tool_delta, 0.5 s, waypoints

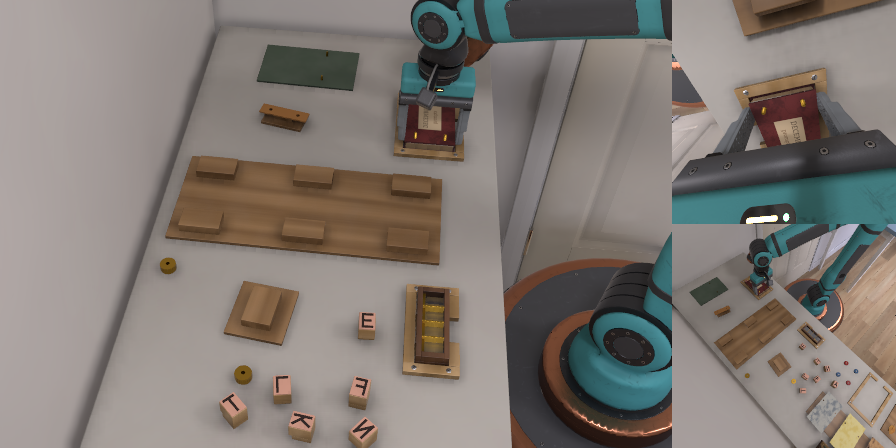R 174 879 1021, 0 100 0, -100 0 9, 81. Camera 906, 2 73 68, 100 -2 0

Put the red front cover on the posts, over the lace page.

R500500498500500500514
